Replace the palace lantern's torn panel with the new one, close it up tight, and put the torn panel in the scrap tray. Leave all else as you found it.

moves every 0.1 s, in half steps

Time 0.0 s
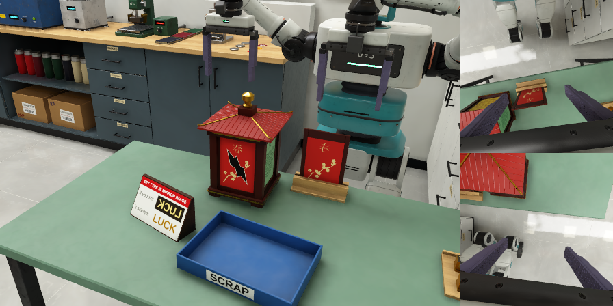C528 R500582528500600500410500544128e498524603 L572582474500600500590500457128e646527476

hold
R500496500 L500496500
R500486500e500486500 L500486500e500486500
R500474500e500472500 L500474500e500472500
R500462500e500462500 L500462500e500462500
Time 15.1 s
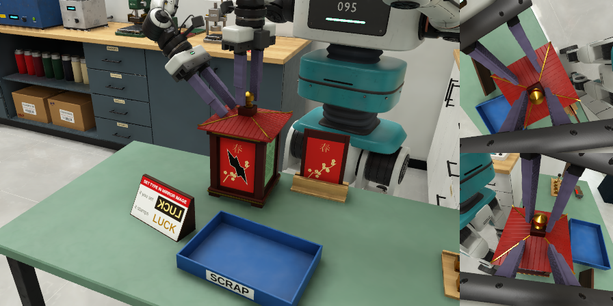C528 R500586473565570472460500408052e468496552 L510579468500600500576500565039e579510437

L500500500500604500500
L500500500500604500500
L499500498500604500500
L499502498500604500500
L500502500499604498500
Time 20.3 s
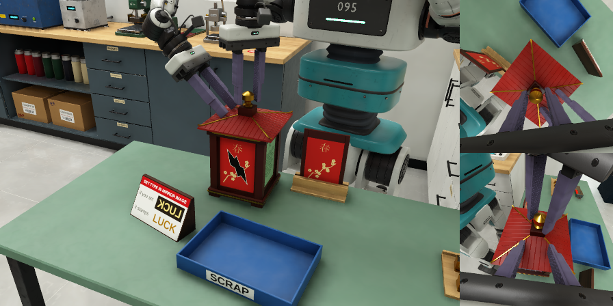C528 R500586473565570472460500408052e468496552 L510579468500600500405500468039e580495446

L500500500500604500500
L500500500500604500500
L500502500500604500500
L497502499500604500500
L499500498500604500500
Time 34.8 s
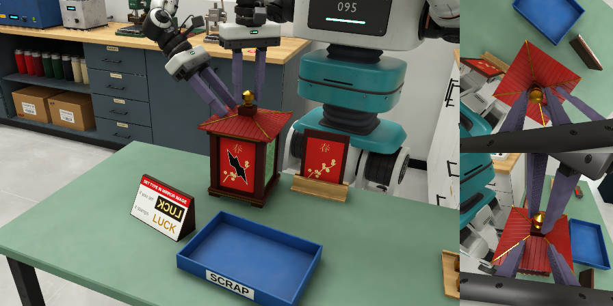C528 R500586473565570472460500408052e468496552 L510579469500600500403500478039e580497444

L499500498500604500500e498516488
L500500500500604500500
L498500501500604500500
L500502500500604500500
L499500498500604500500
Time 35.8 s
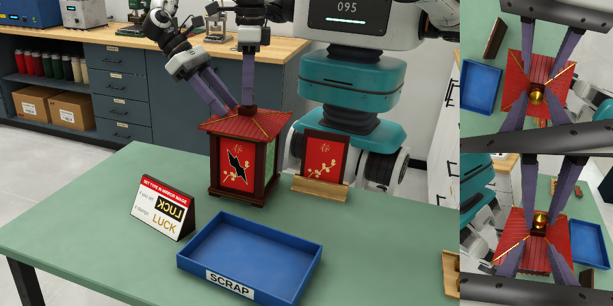C528 R500586473565570472460500408052e468496552 L510578468500600500507500600039e579507438

L500500500500604500500
L499500498500606500500
L500502500500606500500
L500502500500604500500
L498500501500604500500
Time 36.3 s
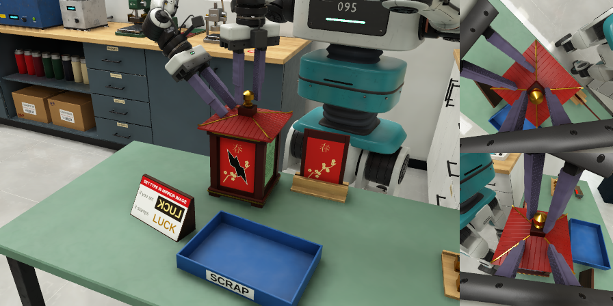C528 R500586473565570472460500408052e468496552 L510579469500600500592500540039e579512436

L498500501500604500500
L499500498499604498500
L500502500499604498500e498506501
L500502500500604500500
L500500500500604500500
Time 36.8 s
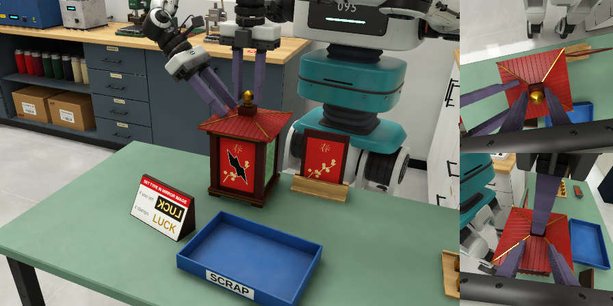C528 R500586473565570472460500408052e468496552 L510579468500600500584500446039e578515436

L499500498500604500500
L498500501500606500500
L499500498500606500500
L500500500500598500461
L499502498500562500500
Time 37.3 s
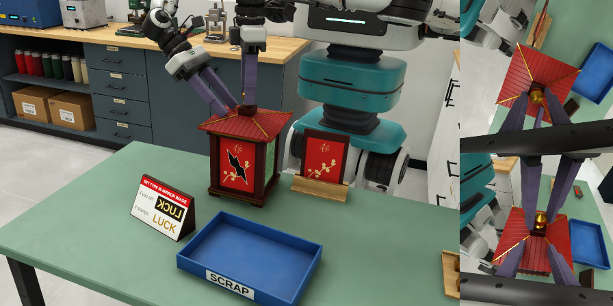C528 R500586473565570472460500408052e468496552 L510578468500600500513500401039e578518435

hold
L500500500500504500500
L500500500
hold
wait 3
L500500500500454500500
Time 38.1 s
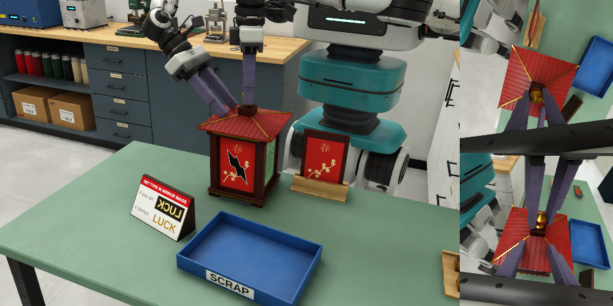C528 R500586473565570472460500408052e468496552 L510579468500600500503500400028e578518435

L500500500500408500500
L500500500500392500500
L500500500500392500500
L500500500500392500500
L498500501500392500500
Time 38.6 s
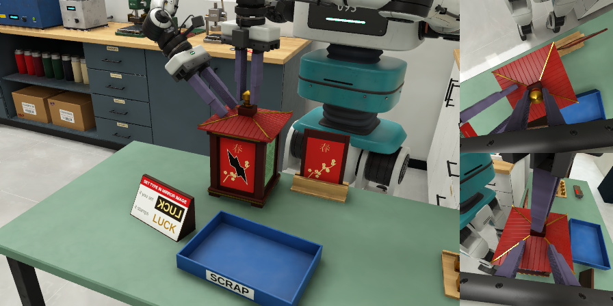C528 R500586473565570472460500408052e468496552 L510578468500600500583500444028e578516436

L498500501500390500500e502482506
L499500503500390500500
L499500503500392500500
L499500503502392499500
L498500501500390500500
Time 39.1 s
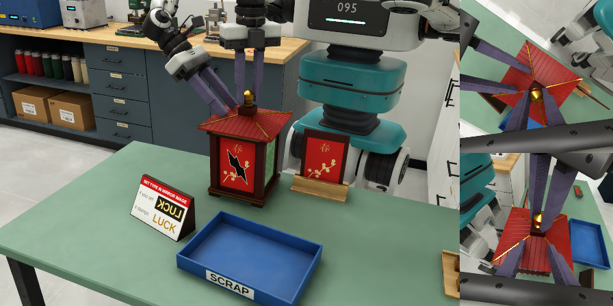C528 R500586473565570472460500408052e469496552 L511578468500600500591500542028e579512437

L498500501500390500500
L496500501500392500500
L496500501501392502500
L496500501501390502500e504480505
L496500501501390502500
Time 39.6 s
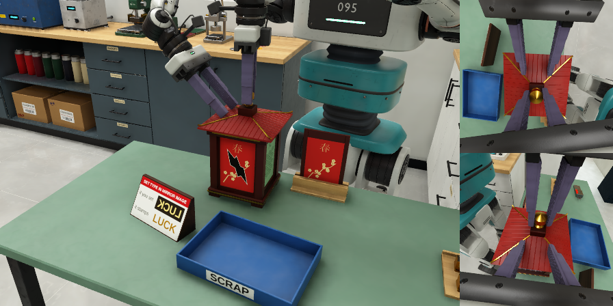C528 R500586473565571472460500408052e468496552 L511578468500600500511500599028e579508438

L496500501500392500500
L496500501500392500500
L496500499501390502500
L497500499501390502500e504474511
L497500499500390500500
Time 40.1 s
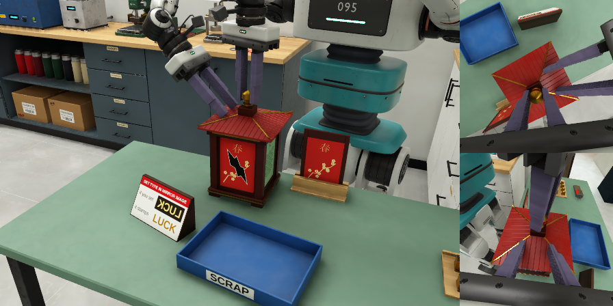C528 R500586473565570472460500408052e468496552 L511578469500600500421500561028e580502441

L497500499500392500500
R500500500 L497500499498392501500
R500492500 L497500499498396501500
R500484500 L499498498500420500500
R498480501 L499496498500446500500
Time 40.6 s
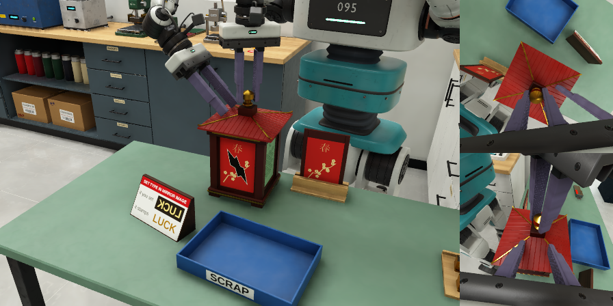C528 R500585473565571472460500408052e469495552 L510578468500600500404500473028e580497444

R500480500 L499492498500460500500
R500484500 L500490500498462501500
R500490500 L500488500500462500500
L500484500500462500500
L500482500500462500500
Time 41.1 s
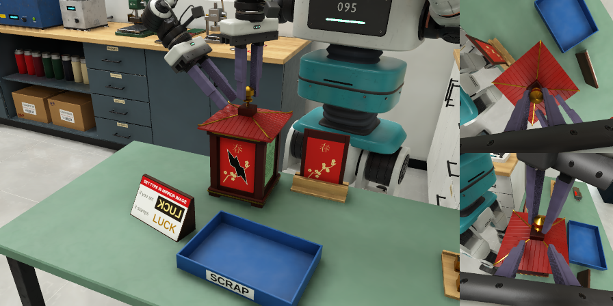C528 R500581473565571472460500408052e470493553 L510575468500600500421500439028e581493447

L500484500500466500500
L500488500500480500500
hold
hold
L500500500500500500500
R502500499 L500498500
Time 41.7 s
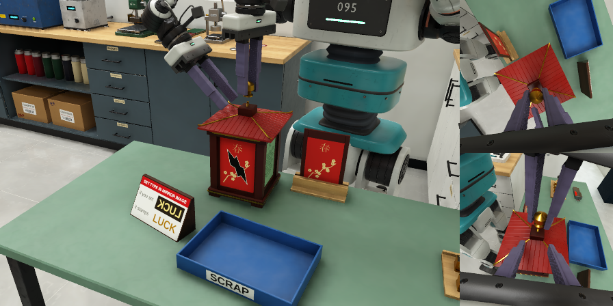C528 R500581473565571472460500408052e470493553 L510573468500600500432500427028e581491448

R511502496e494510506 L500480500
R522504491e491514505 L504466494500502500500
R528506489e495508497 L527476472500514500500
R529504486 L550498448500528500500
R529504486500502500500 L562520433500536500500
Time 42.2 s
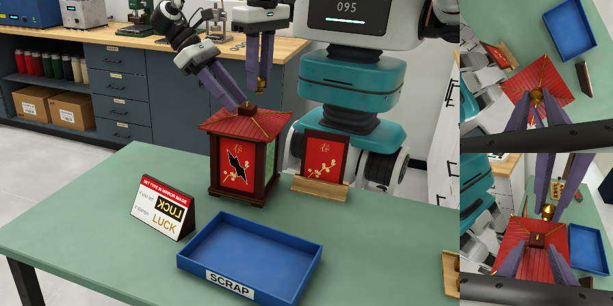C528 R506582470565571472460500408052e469495553 L517569461499600500422499437028e588489443

R529504486 L566534430501538497500
R526504489 L564546433499538498500
R522504491498500501460 L562552433500538500500
R515502493498500501460 L563556435500538500500
R506502498500500500460 L561556436499538498500
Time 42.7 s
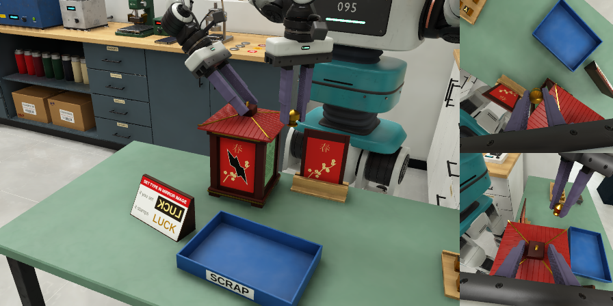C528 R512583468564571471460499409052e470494550 L535583443500600500405500469028e604494426

L558560439499538498500
R500500500 L556562440500538500500
R500500500500500500465 L557564442500540500500
L555566442500538500500e546534472
L548572448500536500500
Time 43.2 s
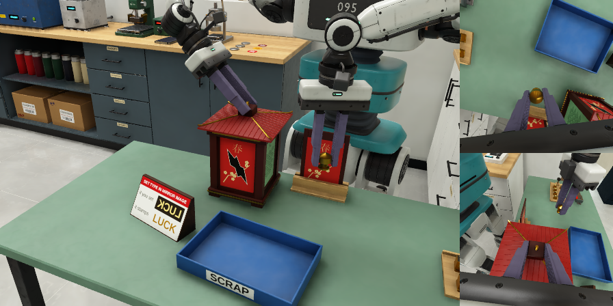C528 R512583468565571471460500409035e470494550 L551601427500600501400500505028e619504416

L544576454498534501500
L533582466497526499500
L522586476499516498500
L510586486500508500500
L503582495e494556489
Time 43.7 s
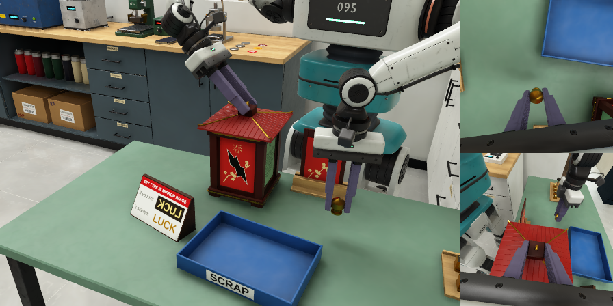C528 R512583468565571471459500409035e470494550 L558624420500600501403500523028e622517411

L500566500e493554492
L498546501
L498522501
hold
hold
hold
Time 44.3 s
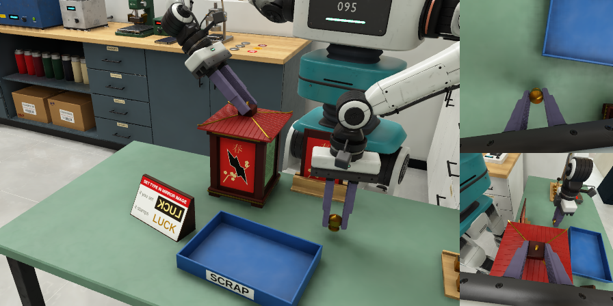C528 R512583468565571471460500409035e470494550 L557633420500600500403500522028e620525410

hold
R500480500e499500511 L500508500
R500458500e501496523 L500518500
R500440500e508486525 L501522502
R500430500 L501520502498500501524
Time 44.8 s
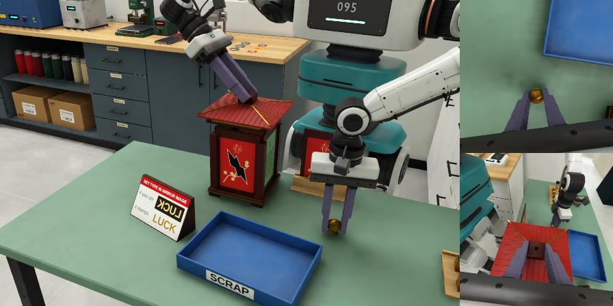C528 R512576468564571471459500409035e470493553 L557636420500600500403500522028e619527410

R500426500 L500512500
R496428501 L500504500500500500500
R480434509
R459442517
R434464530
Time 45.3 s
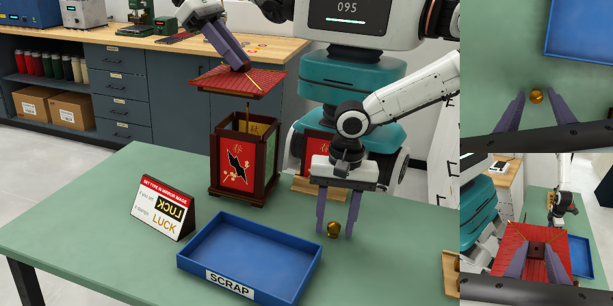C528 R506556470564571471460500409035e474487560 L557637420500600500403500522052e619528410

R413488537
R404498540
R402502542 L500496500
R402502542 L500482500
R402502542e482530504 L500462500500500500497
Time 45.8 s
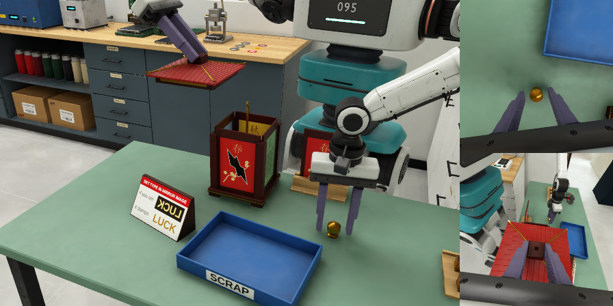C528 R479556481565571471460500409035e471493566 L557635420500600500403500522052e619527410

R402502542 L500438500
R402502542 L500418500
R406502541 L500406500
R413502537 L501404502502500499496
R432502529 L500402500e522448510
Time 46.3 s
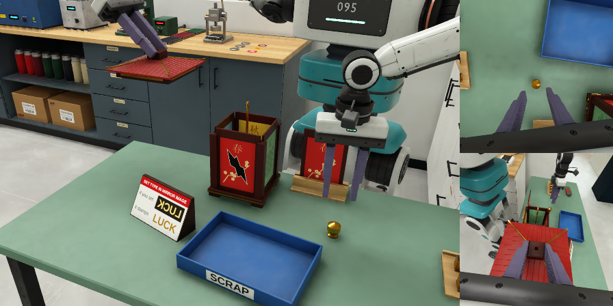C528 R454556492565570471459500409035e467500562 L557611420500600500403500522045e626516411

R454502519 L500402500
R478500509 L502402499
L503402501499500498496
R499500498 L500402500
L500402500
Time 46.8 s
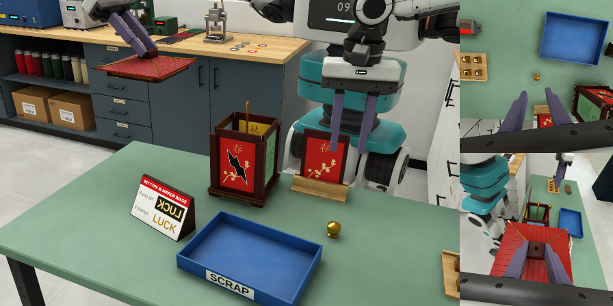C528 R450556493564571471460500409035e466502559 L557584420500600500403500522041e631503414

R500500500 L500406500
L500414500
L500434500e502472514
L500456500500500500497e501478510
L500478500e500488506
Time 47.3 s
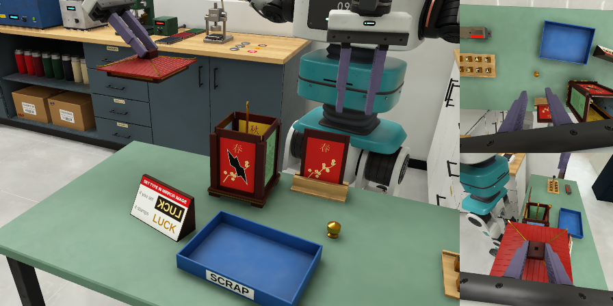C528 R450556494564571471460500409035e466502559 L557566420500600500403500522041e633496418

hold
L500502500
hold
hold
hold
L487502511500514500500
